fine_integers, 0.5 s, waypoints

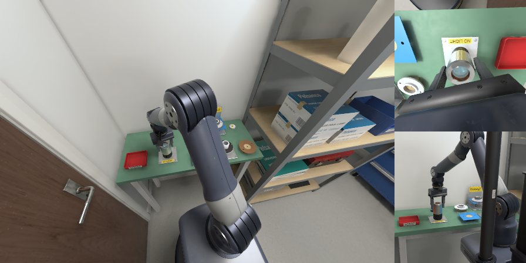R 504 180 89, 1 0 -100, -18 98 0, 65. Base. Camera 18 132 692, 66 -19 -72, -28 -96 0
50394,18024,8913,-2891,31221,-41,6467,0,0,0

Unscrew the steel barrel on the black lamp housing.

50376,18019,8872,13830,28153,-10,6467,-1,-7,-2
